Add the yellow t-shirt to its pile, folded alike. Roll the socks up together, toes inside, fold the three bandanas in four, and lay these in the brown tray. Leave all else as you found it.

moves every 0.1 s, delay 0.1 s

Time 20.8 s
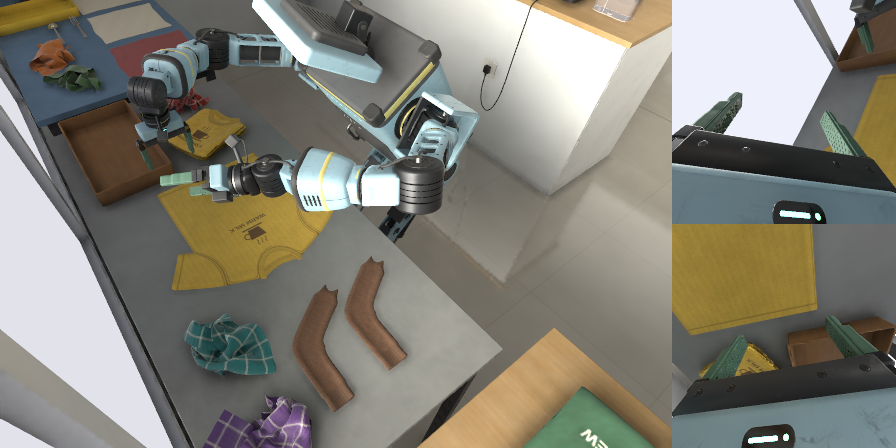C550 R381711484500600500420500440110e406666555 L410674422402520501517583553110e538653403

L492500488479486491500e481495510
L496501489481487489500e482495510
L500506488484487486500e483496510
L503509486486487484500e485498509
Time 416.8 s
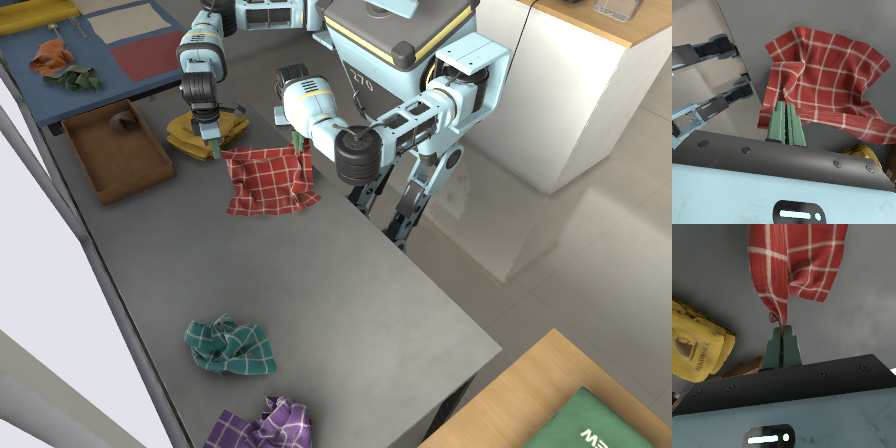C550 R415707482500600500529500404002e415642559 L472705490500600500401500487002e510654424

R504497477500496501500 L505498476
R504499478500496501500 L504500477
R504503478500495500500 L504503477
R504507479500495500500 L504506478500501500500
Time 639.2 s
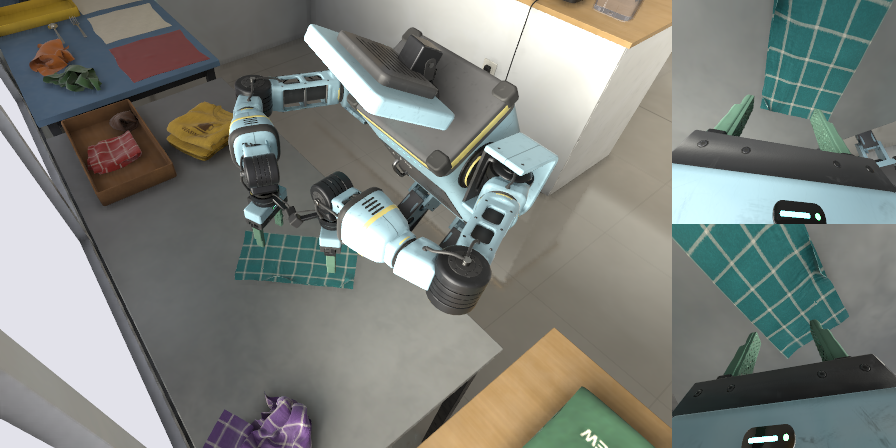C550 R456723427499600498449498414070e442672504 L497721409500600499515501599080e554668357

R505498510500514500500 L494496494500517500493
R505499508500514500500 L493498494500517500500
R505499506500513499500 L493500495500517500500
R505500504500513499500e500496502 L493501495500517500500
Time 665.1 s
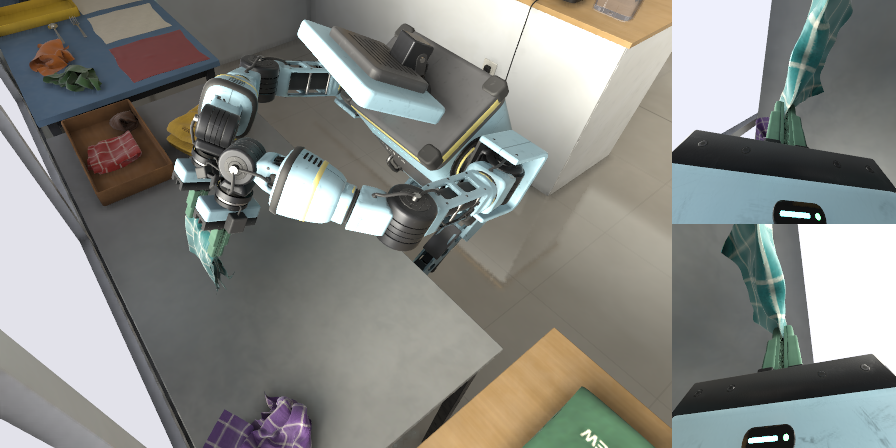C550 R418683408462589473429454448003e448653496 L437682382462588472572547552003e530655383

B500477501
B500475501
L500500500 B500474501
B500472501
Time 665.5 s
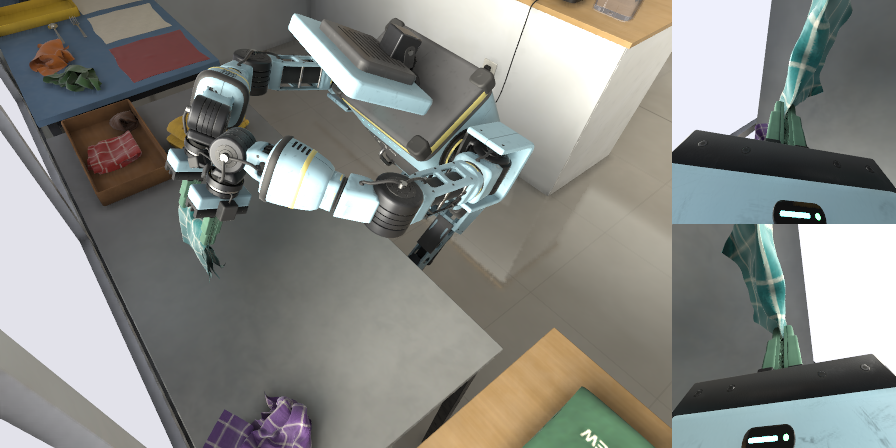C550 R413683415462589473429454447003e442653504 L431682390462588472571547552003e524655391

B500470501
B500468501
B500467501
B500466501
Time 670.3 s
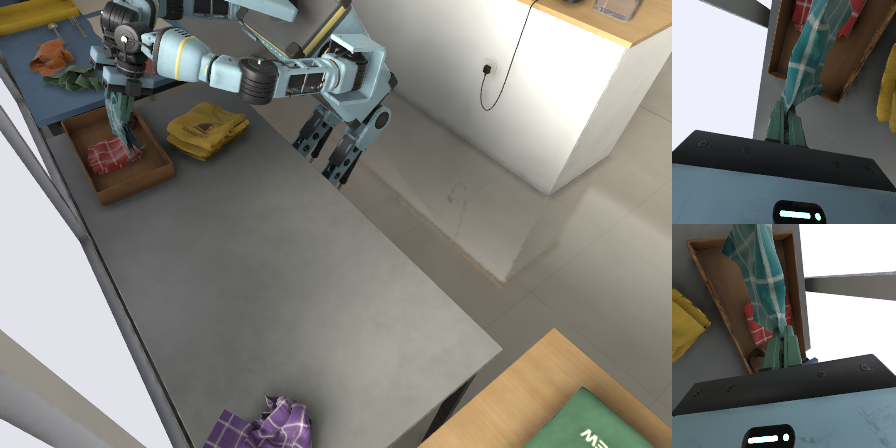C550 R335683517463588472430453446003e363653607 L354682493463588471570547554003e448655496

R490503493497500504500 L490503493497500504500
R486504490496500506500 L485504490496500506500
R481505486494499508500 L481505486495500508500
R477505483492499509500 L477506484493500509500
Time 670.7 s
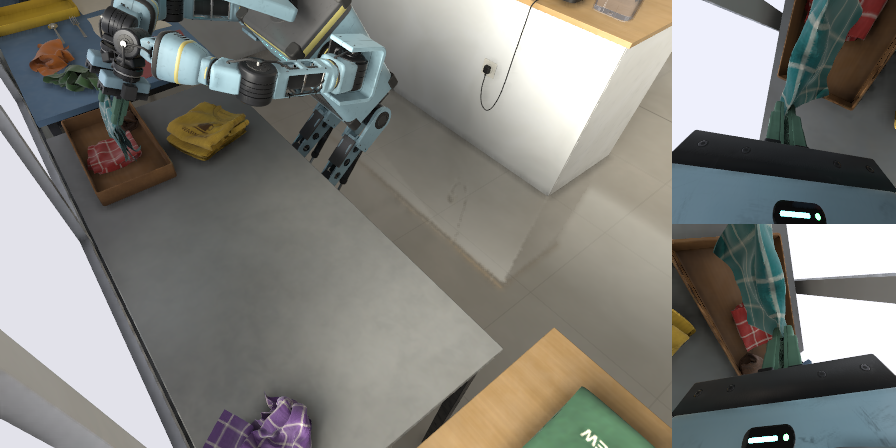C550 R330685514457584468434446448003e363655606 L349683489457584467567554551003e447656496

R475506482492500510500 L475507483492500510500
R475507482492500510500 L474507482492500511500
R475507481491500511500 L475507481492500511500
R474506481491500511500e502509495 L475506481492500511500
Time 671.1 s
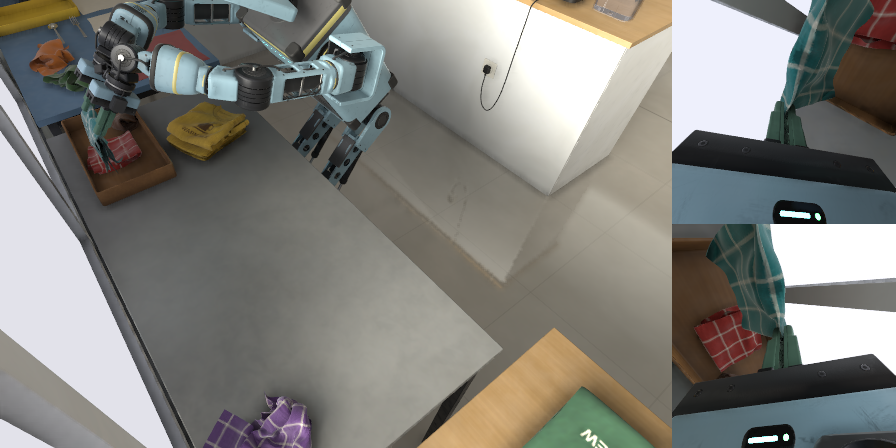C550 R320688506446573458443431455003e363659604 L339686481446573458558569544003e444661498

R473506480491500511500 L473507481491500512500
R471505479491499512500 L471507479491500513500e490511510
R472506478490499512500 L471507479491500513500
R473506480490500512500 L473506480490500512500
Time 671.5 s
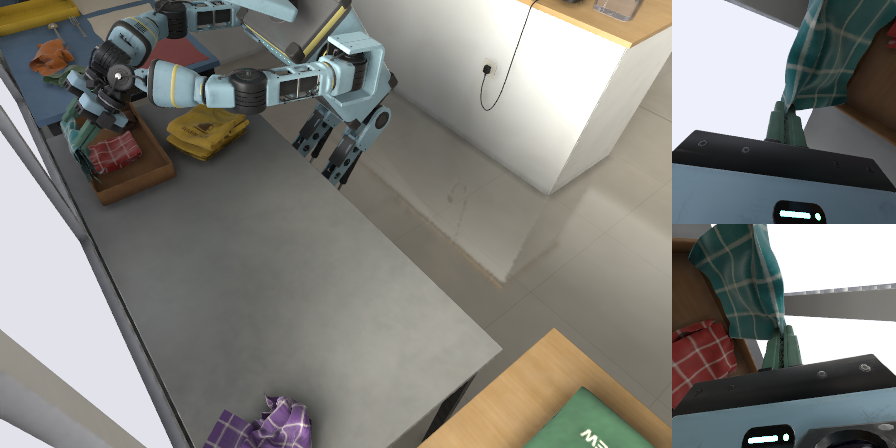C550 R308690497435556449456417465003e365664600 L327689472435556449544583534003e440666501

R478509484491501512500 L479509484491500512500
R485511488492500511500 L485510489492500511500
R492513493494500508500 L492514494494500507500
R496515498 L497515498497500504500
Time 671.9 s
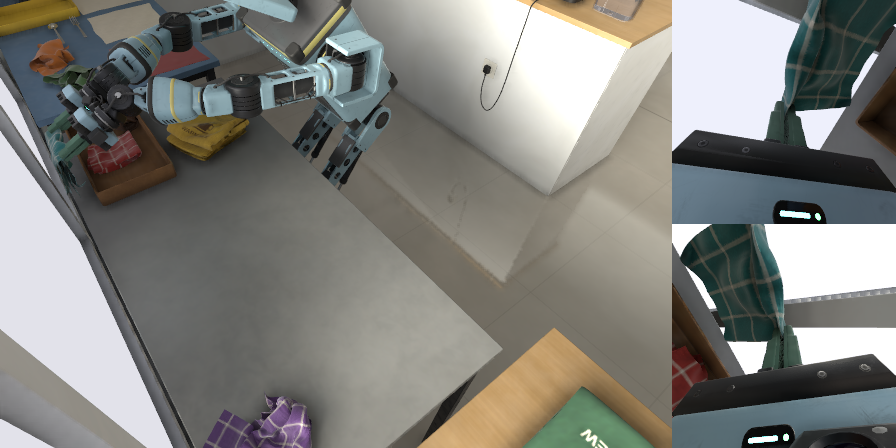C550 R300695491427538444470408476003e368672594 L319693466427538444531592523003e436673506

R499513499499500501500 L499512499
R500508499 L500508499
R501503500 L500504500
hold
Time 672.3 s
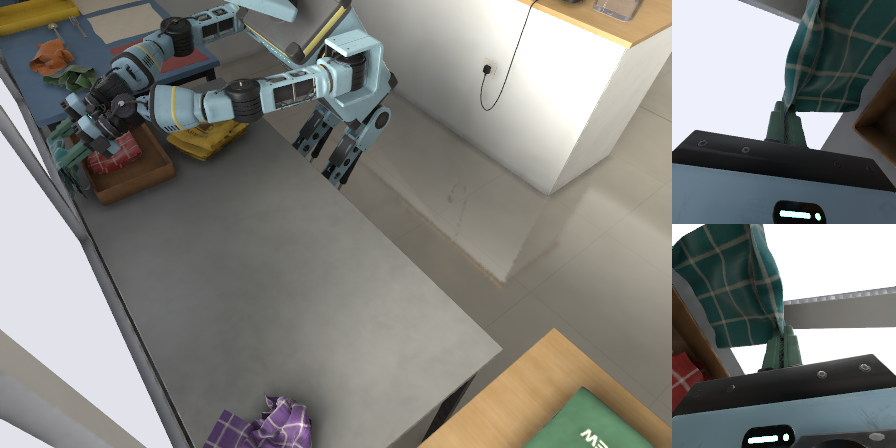C550 R299699491426536443471407478003e368676593 L318698466426536443528593522003e436677506

L500500500
hold
hold
hold
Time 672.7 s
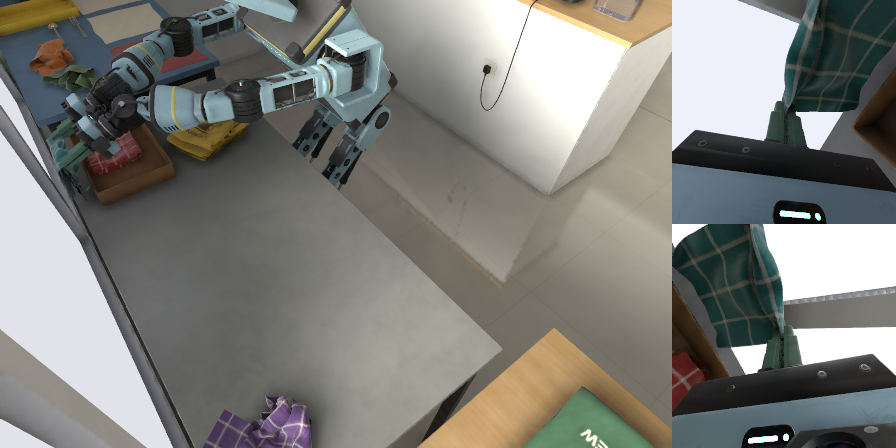C550 R299700491426536443471407478003e368676594 L318698466426536443529593522003e435677506

hold
hold
hold
R500503500 L501502500
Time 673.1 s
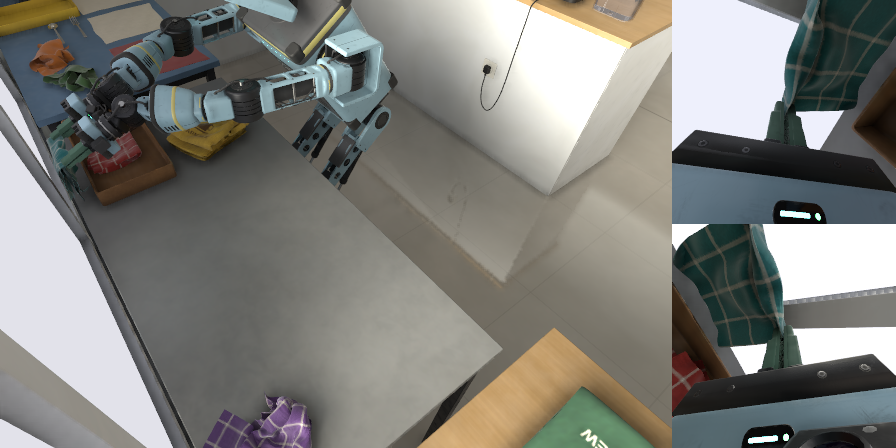C550 R299700491426536443471407478003e368676594 L318698466426536443529593522003e435677506

R501505501500500499500 L501505501500500499500
R502509502501500498500 L502509501501500498500
R503513503502500497500 L504512503502500497500
R505517504503500496500 L507516504503500496500
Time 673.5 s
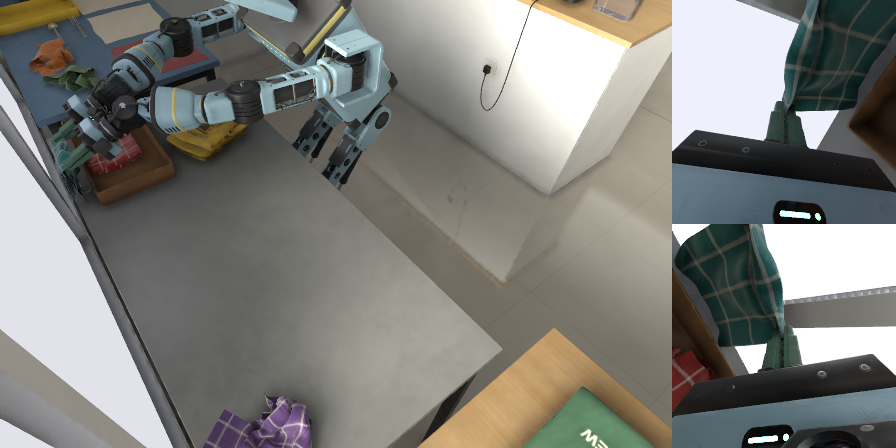C550 R300702491427538444469408477003e368677594 L319701466427538443530592523003e436677506

R507518505504500496500 L508519506504500495500
R509518507505500494500 L510519507505500494500
R512518509506500493500e494498506 L512517509506500492500
R514516511506500492500e493495509 L514515511506500491500
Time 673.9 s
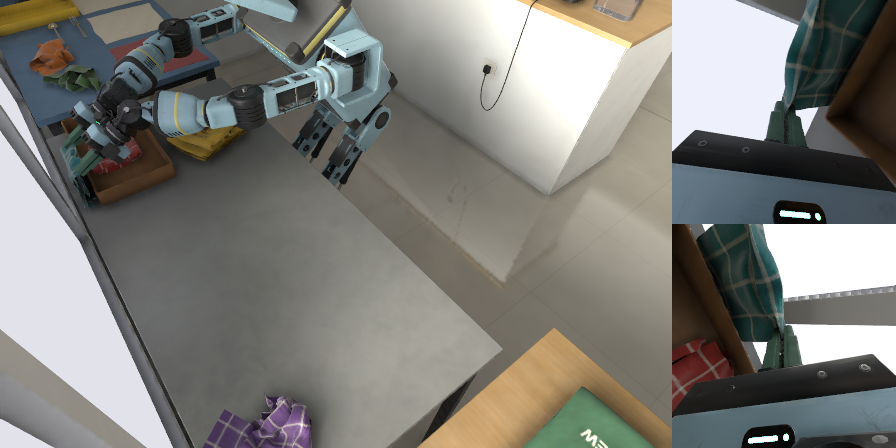C550 R303710494430547446462412471003e366678596 L323709469430547446538588529003e438679503

R516514512506500491500 L515514512506500491500
R517513513507500491500 L516514512507500491500
R517515513507500491500 L517515512507500491500e506496492
R516514512507500491500 L517514512507500491500
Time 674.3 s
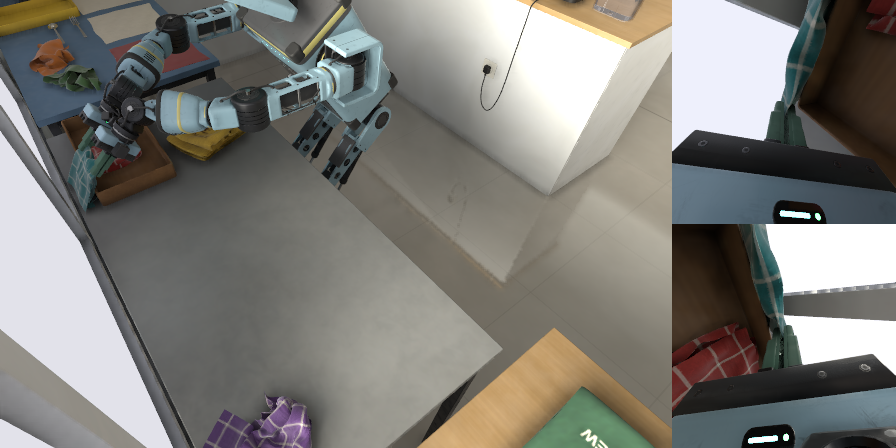C550 R310716499437561452452420463003e363677600 L330715474438561451549579537003e441679499

R516514513507500491500 L517514513507500491500
R516515512507500491500 L516515512507500491500
R516515512507500491500 L516514512506500492500
R516514513507500491500 L516513512506500492500
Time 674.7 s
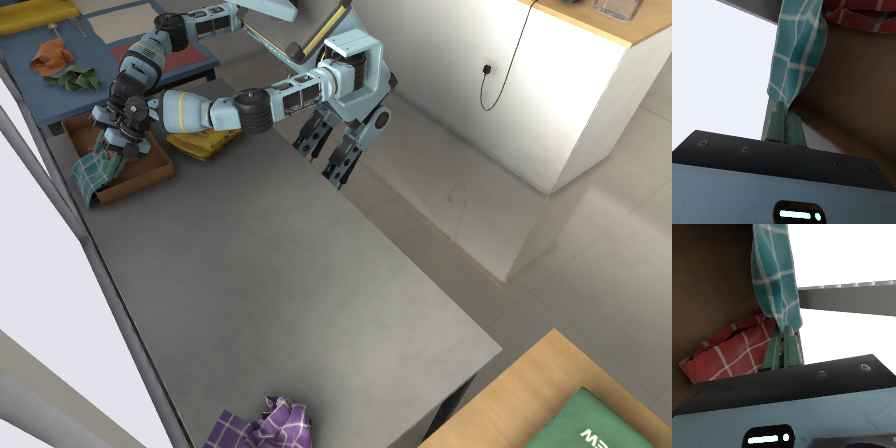C550 R317723505446573458442432455003e361677603 L337721480446573458558568545003e443678496

R516513513506500491500 L517513512507500491500
R517513513507500491500 L517513513507500490500
R517513513507500491500 L517513513507500490500
R516513512507500491500e499500501 L517512513507500491500
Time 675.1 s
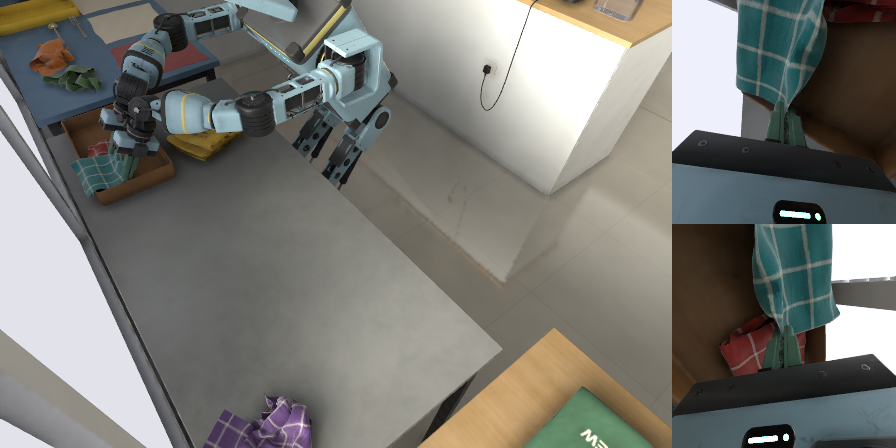C550 R325728510456583466434445449003e359678605 L344727485457583466566555551003e444679494

R516512512507500491500e500499500 L516512512507500491500e501500499
R514509510506500492500 L514510510506500492500
R511507509505500493500 L511506508505500494500
R507506507504500495500 L508506506504500495500
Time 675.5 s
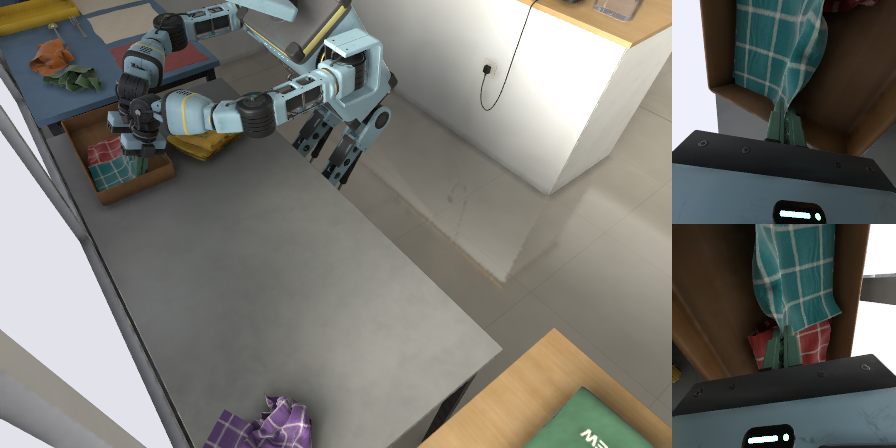C550 R331733515467591474428458445003e359678605 L350731490467591474572542555003e445679494

R504503503 L504503503502500497500
R502502501501500499500 L502502502
R501501501
hold
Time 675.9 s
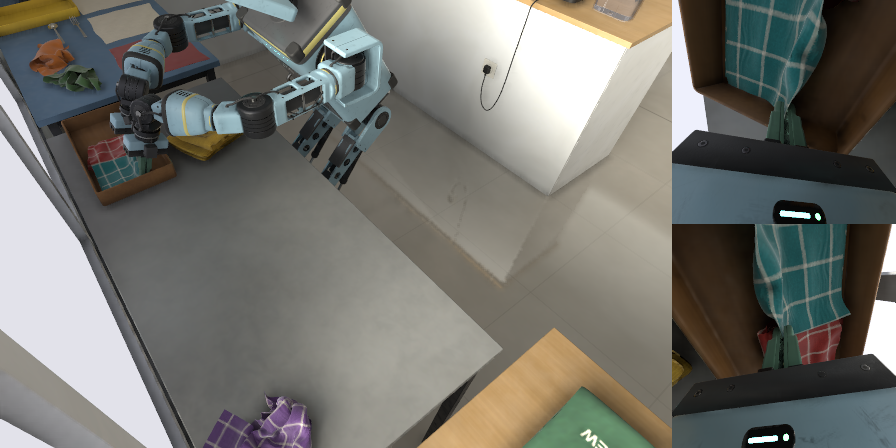C550 R332734517470593477427462443003e359679605 L352733492470593477574538556003e445680494

hold
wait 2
R501500500 L501501501
R502500501501500499500 L502502502501499499500
R503501502 L503504502502499498500
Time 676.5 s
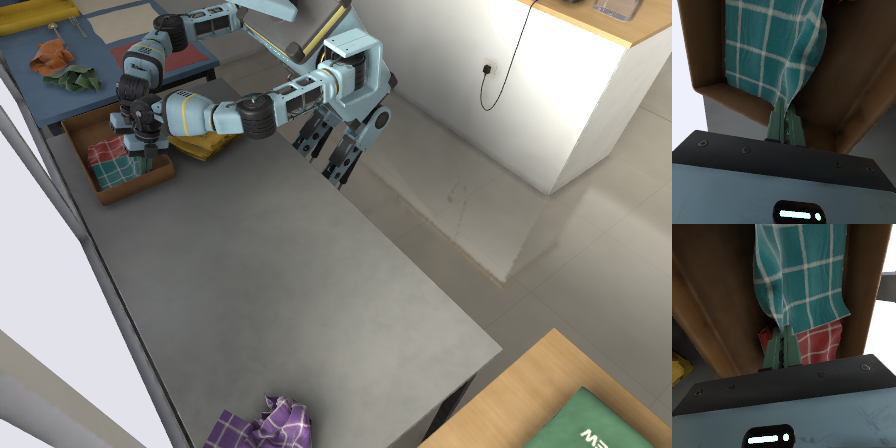C550 R333734517470593477427462443003e359679605 L352733492470593477574538556003e445680494

R504501503501501498500 L503505503502500498500
R503502503 L503504503
R503501502501500499500 L502503502501500499500
hold
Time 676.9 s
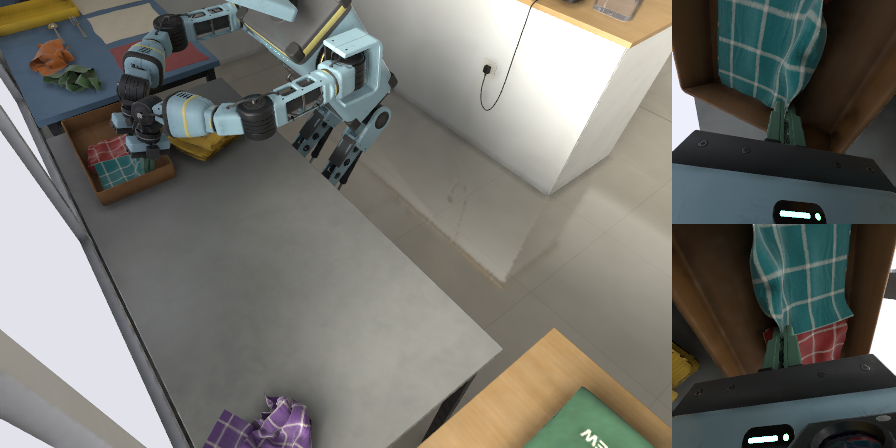C550 R334735518472594478425465443003e359679606 L354735493473594479574535557003e445681494

hold
R500500500
hold
R500500500500500500533 L500500500500500500533
L501500501
R500499500501500499500 L501499501
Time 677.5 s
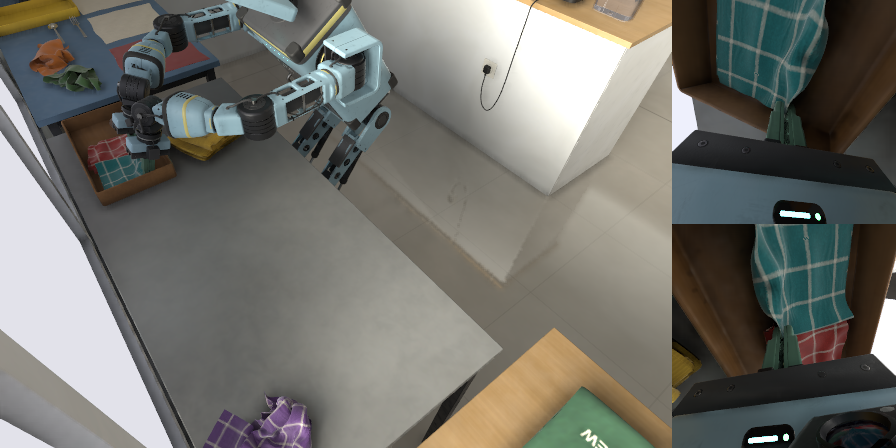C550 R334735518472594479426465443004e359679606 L354735493473594479574534558006e445681494

R501498501 L501498500500500499500
R502498501501500499500 L501498500501500499500
R501498501501500498500 L501498501501500499500
R501498501501500498500 L502498501501500498500
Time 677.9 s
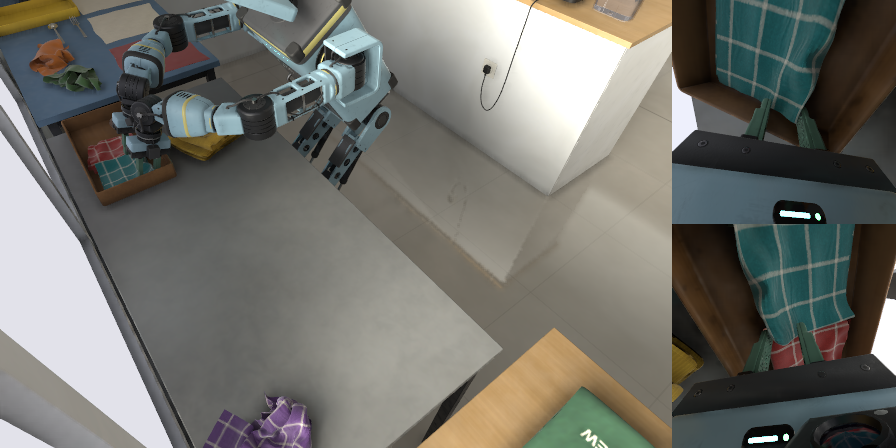C550 R335734518474594480425467443036e359679605 L354734493474594480575533558036e445681494

R501498501501500499500
R501499501 L501499501
hold
L500500500
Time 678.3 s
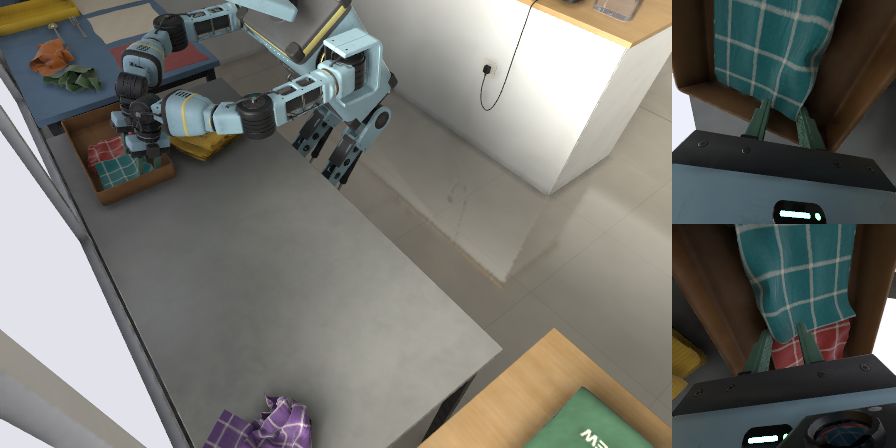C550 R335733519475595481425469442036e359678605 L355734494475595481575531558036e445681494

hold
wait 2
R501498501501500499508 L501498501501500499508
R502496502501500498500 L502496502
R504492503502499497500 L503491503502501498500
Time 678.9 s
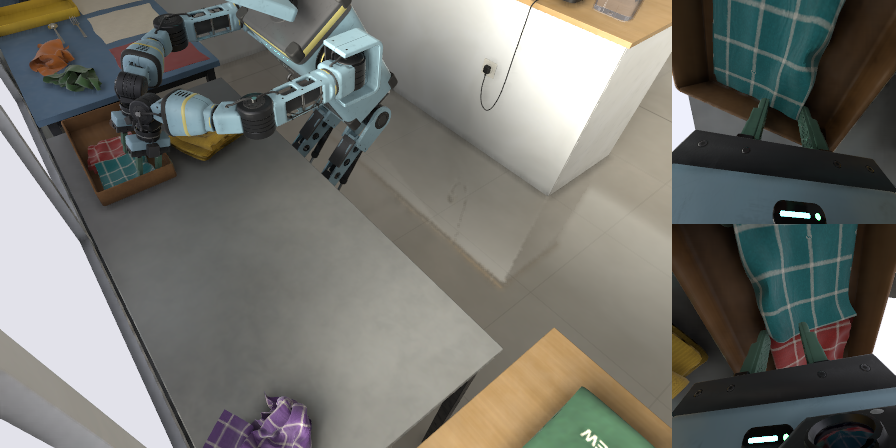C550 R336733519476595482424470442044e359678605 L355733494476595481575530558044e445681494

R505489504503499497500 L505488504503501496500
R504484502502500498500 L503482503
R501480501 L501478501501500499500
R500478500501500499500 L500476500501500499500
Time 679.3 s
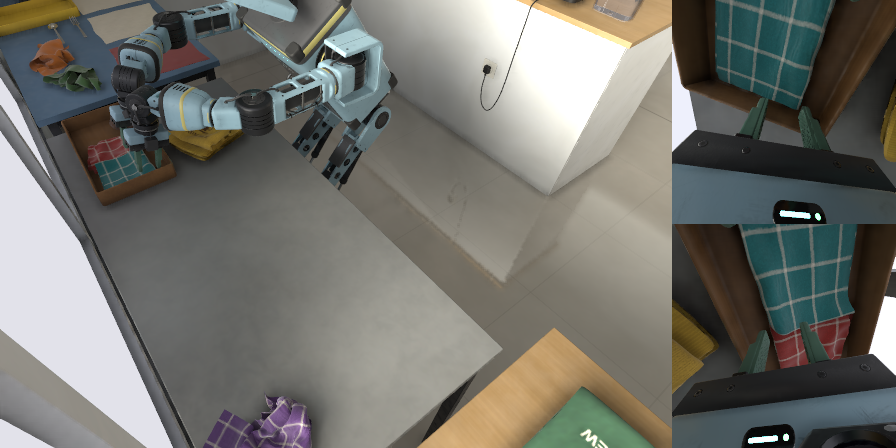C550 R337727520480597484424475441044e360676605 L356727495479597484577526558044e444678495

R500478500 L500476500e499485503
R500477500e503485498 L499475500e497483504
R500477500 L500474500
R500476499 L500474500
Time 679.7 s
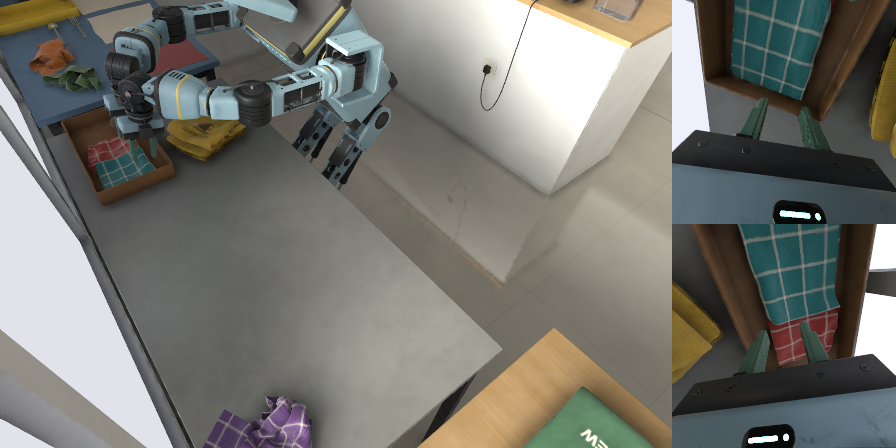C550 R337717520481597485424476440044e361671604 L356716495480597485577525559044e444672496

R499478498 L499476498
R497476497499500501500 L498476496499500501500
R498477497 L497477496
R498479496499500501500 L497480497499500501500
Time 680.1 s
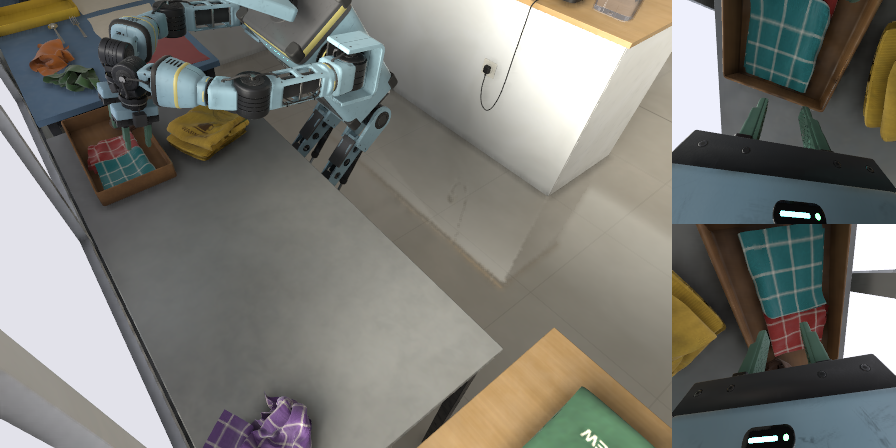C550 R336707519480597484424475440044e362666602 L356705494480597484577526558044e443667498

R498484496499500501500 L498485498
R498490498 L499490497500499501500
R499493499500500501500 L499494498
R500497499
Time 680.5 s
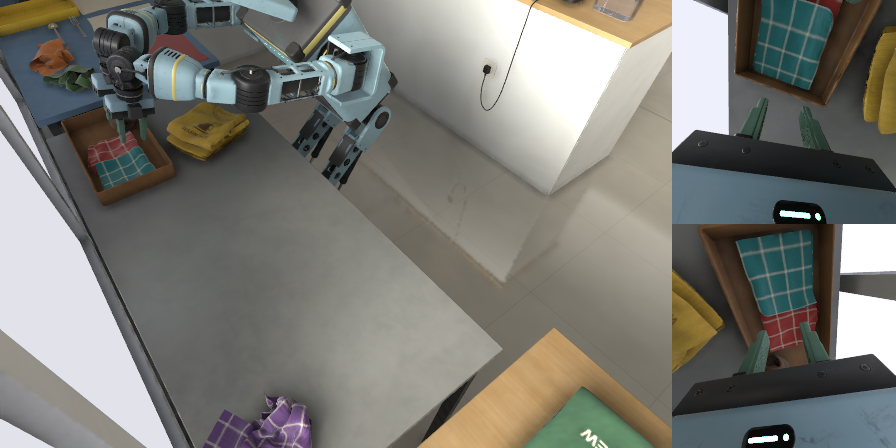C550 R336701518479596484424473441044e365662600 L355699493479596484576527559044e442663499

L500499500
hold
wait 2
R500500500 B500501500
B500503500
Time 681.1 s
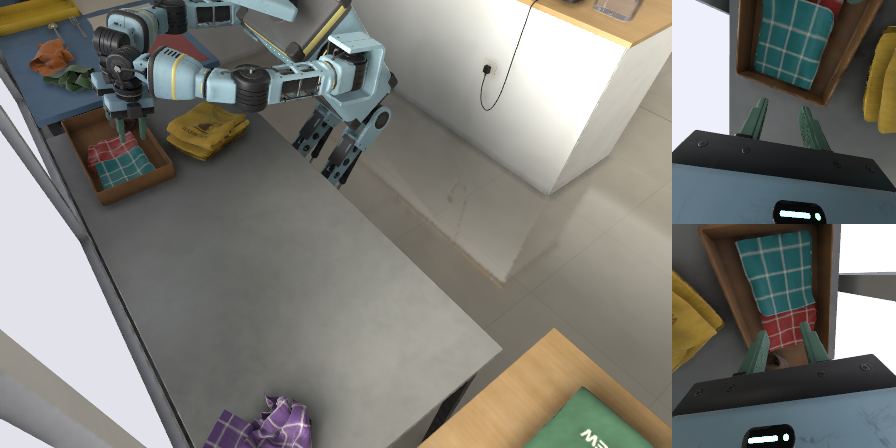C550 R336701518479596484424473441044e365662600 L355699493478596484576527559044e442663500

B500505500
B500506500
B500508500
B500510500
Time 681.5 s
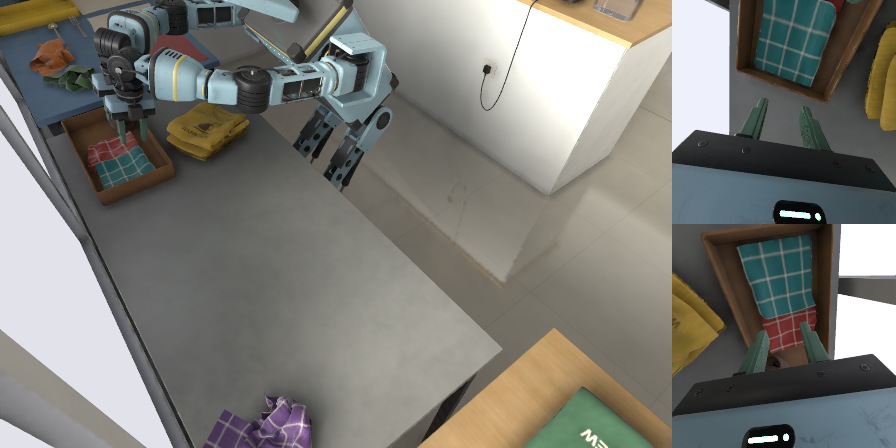C550 R337701516479596484424473441044e366662599 L356699491478596484576527559044e443663498

B500512500
B500513500
B500515500
B500517500
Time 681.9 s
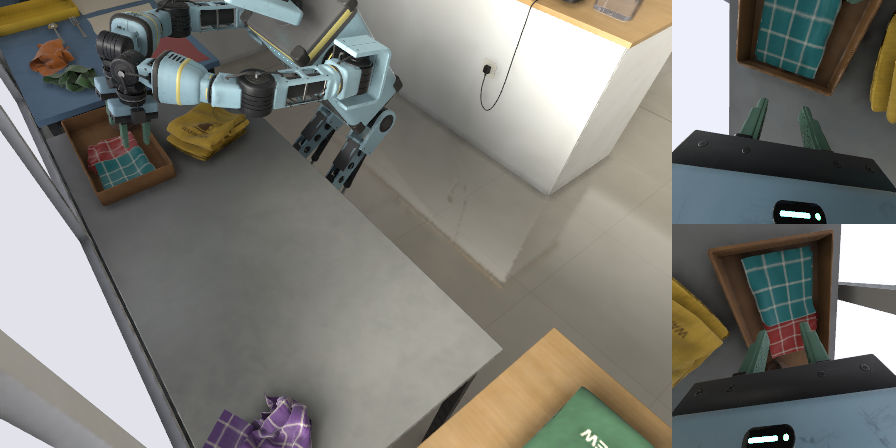C550 R340701512479596484424473441044e369662595 L360699487479596484576527559044e446663494

L500500500 B500518500
B500520500
B500522499
B500523499
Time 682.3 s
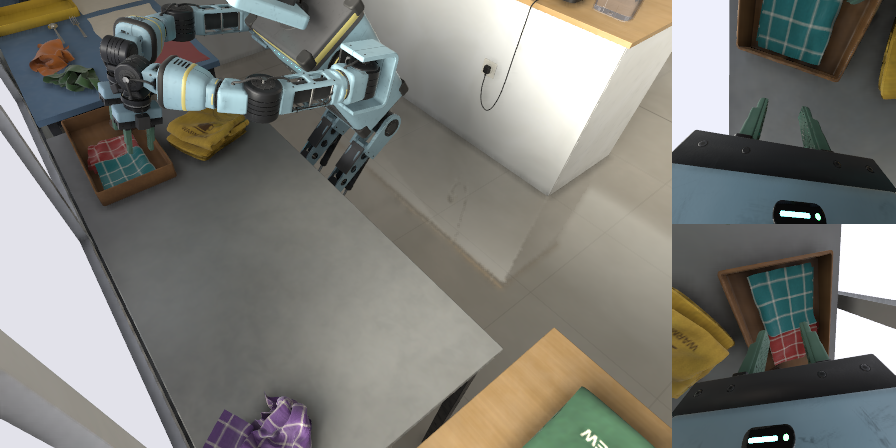C550 R345701505479596483424473441044e374662589 L364699481479596484576527559044e451663488

B500524500
B500526500
B500528500
B500529500
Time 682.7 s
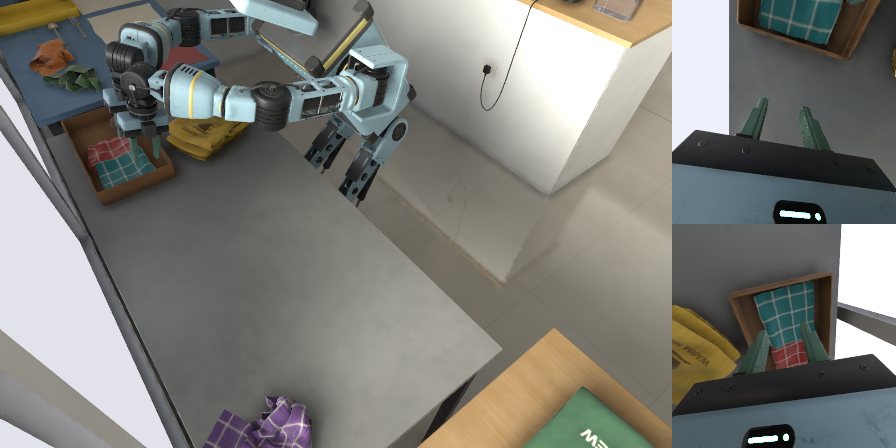C550 R352701497479596484424473441044e380662580 L371699472479596484576527559044e457663480

B500530500
B500531499
B500532499
B500533500
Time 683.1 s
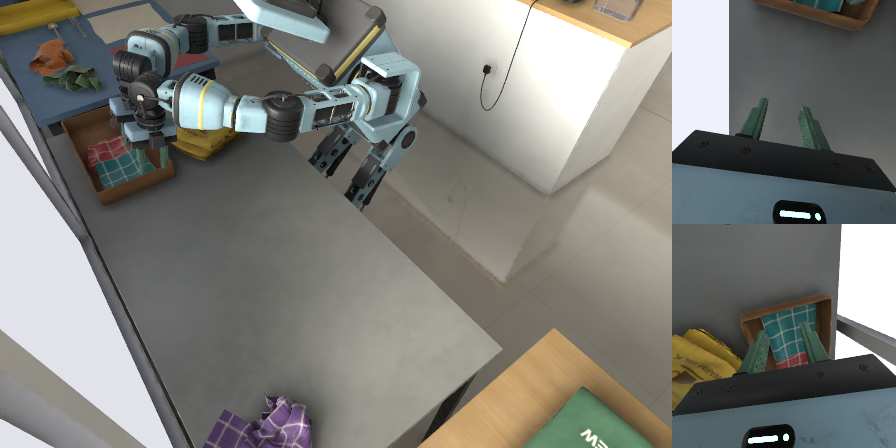C550 R360701487479596484424473441044e388662570 L379699462478596484576527559044e465663470

B500535500
B500536500
B500536500
B500537500
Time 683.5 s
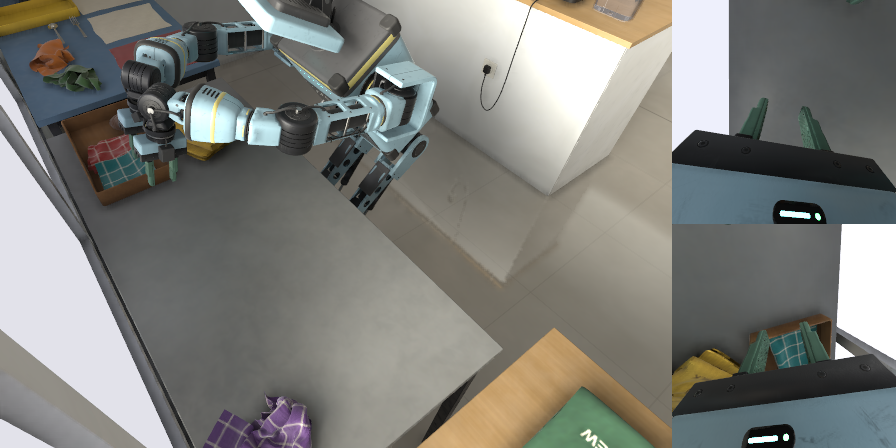C550 R369701474479596484424473441044e397662558 L388699450478596484576527559044e474663458

B501538499
B501539499
B500539500
B500539500
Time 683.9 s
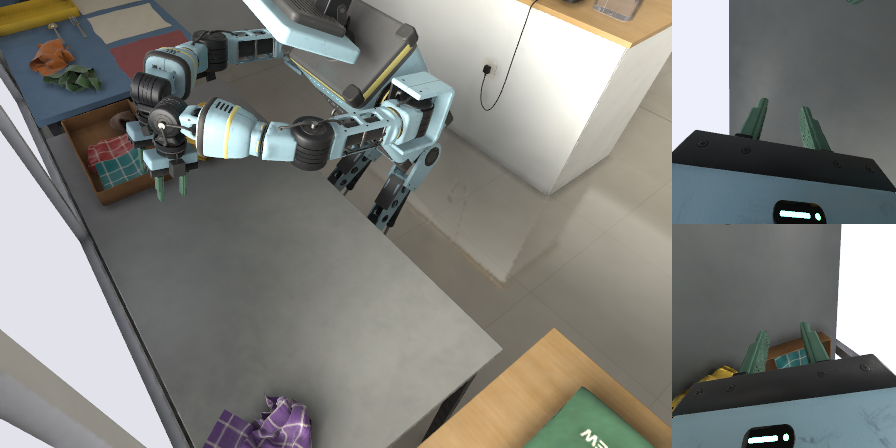C550 R379701461479596484424473441044e407662545 L398699436478596484576527559044e484663445

B500540500
B500541500
B500541500
B500541499
